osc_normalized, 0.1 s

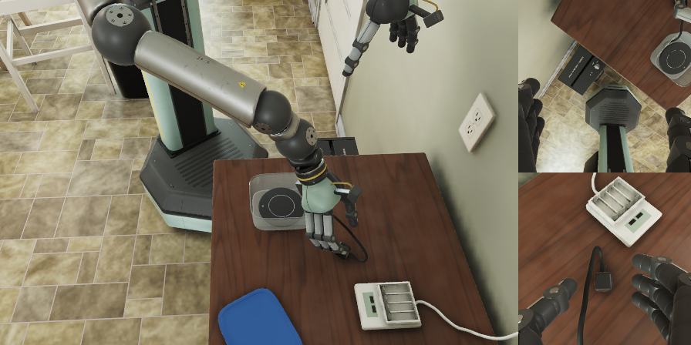R 807 -75 82, 59 13 -79, 27 -96 5, 57, tips 0 -38 145, 23 37 147, 0 36 146, -23 36 146. L 626 129 325, 0 0 -100, 0 -100 0, 126, tips 0 76 145, 23 -74 147, 0 -74 147, -23 -74 147. Camera 1020 -442 813, -48 35 -80, 59 81 0

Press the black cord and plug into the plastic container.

[0.000, 0.000, 0.000, 0.000, 0.000, 0.000, 0.08, 0.000, 0.000, 0.000, 0.000, 0.000, 0.000, 0.000, 0.000, 0.000, 0.000, 0.000, 0.000, 0.000, 0.000, 0.000, 0.000, 0.000, 0.000, -1.00, 0.000, 0.000, 0.000, 0.000, 0.000, 0.000, 0.000, 0.000, 0.000, 0.000, 0.000, 0.000]
